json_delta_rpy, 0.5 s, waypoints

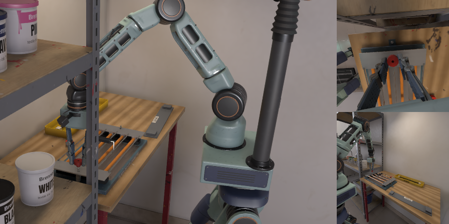R 500 146 84, 0 0 -100, 100 0 0, 28. Base. Camera 124 1335 795, 7 -92 -39, -99 -11 7

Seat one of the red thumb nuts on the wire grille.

{"arm": {"position": {"x": 0.0, "y": 0.6, "z": -8.9}, "rotation": {"roll": -0.1, "pitch": 0.0, "yaw": 0.0}, "grip": 0.00}, "base": {"forward": 0.0, "left": 0.1, "turn_left": 0.0}}
